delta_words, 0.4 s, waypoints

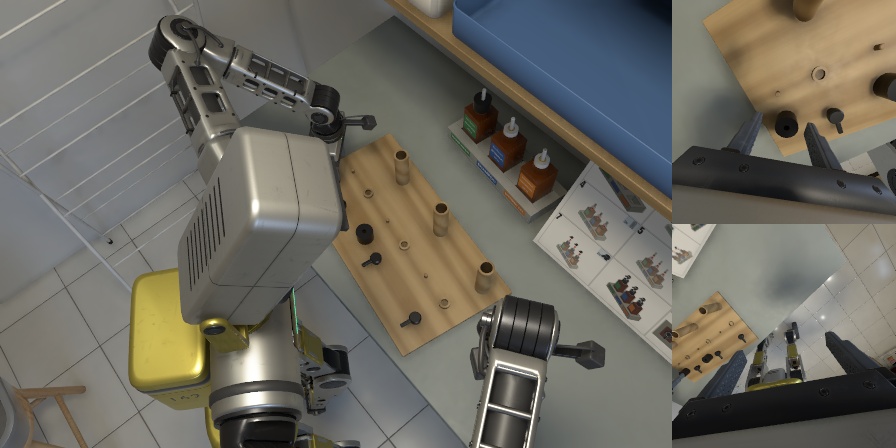R 113 840 202, 0 100 0, 12 0 -99, 110. L -146 1139 764, 1 100 1, -16 1 -99, 59. Base. Camera 2049, -11 88 47, 99 13 0

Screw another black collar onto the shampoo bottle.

R right 0 L left 17 down 9 near 5 ccw 7 B500500500
